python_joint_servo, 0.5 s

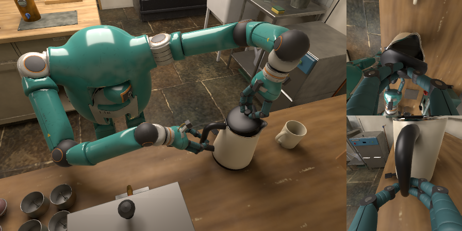R joints 78 8 -45 89 -112 57 -105, 415 284 979, -2 86 -50, 100 2 -1, 15, tips 0 -16 145, 12 17 146, -12 16 146. L joints 112 92 -69 84 -67 110 27, 458 411 1134, -4 -11 -99, 100 5 -5, 10, tips 0 13 145, 12 -10 145, -12 -18 148. Torso joints 440. Camera 811 27 1622, -63 22 -75, 31 95 3
right.servo_j([1.368, 0.147, -0.793, 1.555, -1.950, 0.995, -1.825])
right.gripper.move(0.015)
right.move_thumb(0.000, -0.016, 0.145)
right.move_index(0.012, 0.017, 0.146)
right.move_middle(-0.012, 0.016, 0.146)
left.servo_j([1.955, 1.605, -1.200, 1.467, -1.172, 1.928, 0.469])
left.gripper.move(0.010)
left.move_thumb(0.000, 0.013, 0.145)
left.move_index(0.012, -0.010, 0.145)
left.move_middle(-0.012, -0.018, 0.148)
torso.move(0.440)

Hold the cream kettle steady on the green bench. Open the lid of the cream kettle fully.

right.servo_j([1.368, 0.145, -0.792, 1.549, -1.949, 0.992, -1.829])
right.gripper.move(0.001)
right.move_thumb(0.000, 0.012, 0.129)
right.move_index(0.012, -0.005, 0.136)
right.move_middle(-0.012, -0.006, 0.136)
left.servo_j([2.041, 1.557, -1.181, 1.610, -1.242, 1.991, 0.640])
left.gripper.move(0.000)
left.move_thumb(0.000, 0.004, 0.142)
left.move_index(0.012, -0.009, 0.146)
left.move_middle(-0.012, -0.005, 0.143)
